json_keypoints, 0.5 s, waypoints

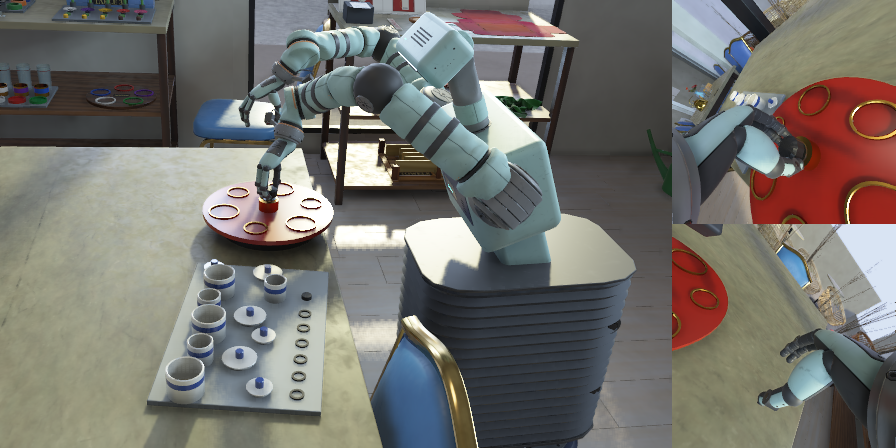R 558 -333 151, 0 0 -100, 100 9 0, 57, tips 13 4 105, 17 74 105, 3 74 105. L 558 -72 89, 0 0 -100, -59 -81 0, 28, tips 12 -17 105, 18 -59 105, 3 -56 106. Base. Camera 676 1303 765, -17 -86 -48, -99 16 7
{"right": {"points": [557.8, -332.9, 270.7, 519.5, -336.4, 150.6, 596.4, -329.6, 150.7], "thumb": [13.2, 4.3, 104.5], "index": [17.5, 74.3, 105.4], "middle": [3.1, 73.8, 105.0]}, "left": {"points": [557.9, -72.2, 209.4, 543.6, -91.5, 89.5, 571.6, -53.1, 89.4], "thumb": [12.0, -17.2, 104.6], "index": [17.5, -58.7, 105.5], "middle": [3.2, -56.1, 105.8]}, "base": [0.0, 0.0, 0.000]}

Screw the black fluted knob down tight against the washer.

{"right": {"points": [557.7, -333.3, 270.6, 519.3, -336.8, 150.5, 596.4, -329.9, 150.6], "thumb": [13.2, 3.6, 104.5], "index": [17.4, 74.1, 105.4], "middle": [3.1, 74.1, 105.0]}, "left": {"points": [557.1, -72.6, 208.3, 547.3, -83.2, 88.3, 566.0, -61.4, 88.3], "thumb": [14.2, -38.0, 99.2], "index": [16.9, -43.5, 101.4], "middle": [3.2, -49.4, 103.0]}, "base": [0.0, -0.1, 0.000]}
